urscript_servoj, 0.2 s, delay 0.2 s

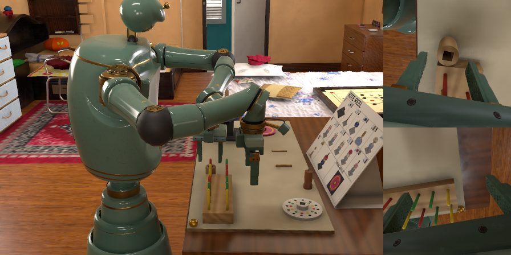R joints 92 66 -83 107 125 -113 75, 461 -348 180, -1 -1 -100, 6 -100 1, 110. L joints 97 -4 -105 101 113 -90 36, 336 -82 95, 0 0 -100, 99 -10 0, 58. Torso joints 311. Base. Camera 381 -1464 730, -7 93 -35, 100 7 -3
servoj([1.6043, 1.1468, -1.4421, 1.8674, 2.1874, -1.9806, 1.3101]) # right
rq_move(0) # right
servoj([1.6918, -0.0626, -1.8298, 1.7583, 1.9681, -1.5772, 0.6270]) # left
rq_move(120) # left
set_torso([0.311])
set_base([0.000, 0.000, 0.0000])

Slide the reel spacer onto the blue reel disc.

servoj([1.6775, -0.0604, -1.8378, 1.7539, 1.9473, -1.5674, 0.6270]) # left
set_base([0.000, 0.000, -0.0001])
